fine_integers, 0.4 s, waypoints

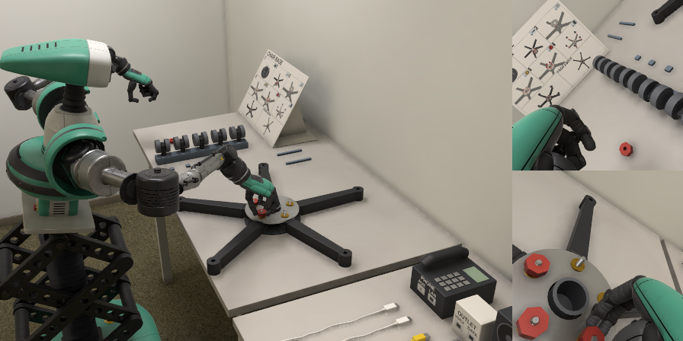R 542 -260 62, 1 2 -100, 97 -26 0, 21, tips 13 28 124, 23 64 125, 6 63 125, -11 42 56, -22 41 51. L 356 462 183, 1 1 -100, -97 26 -1, 21, tips 17 -22 107, 17 -72 108, 7 -44 75, -9 -40 66, -22 -39 60. Base. Camera 16 -1617 954, 31 83 -46, 93 -37 -3
54155,-25965,6214,-24788,-19061,-326,2062,1335,2807,12433,2321,6403,12514,558,6336,12517,-1053,4247,5585,-2205,4129,5093,35596,46177,18283,-19048,24761,-9,2099,1698,-2180,10678,1693,-7155,10789,655,-4402,7477,-949,-4029,6568,-2161,-3908,5980,0,0,0

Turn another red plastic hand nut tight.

54467,-26019,6371,-30820,-5710,-420,589,1890,5199,11624,2210,5353,12205,555,5403,12105,-1076,4270,5562,-2159,4129,5083,35613,46214,18226,-19054,24769,-18,2100,1645,-2239,10725,1668,-7100,10771,602,-4365,7450,-951,-3960,6535,-2133,-3920,5920,-10,-5,1
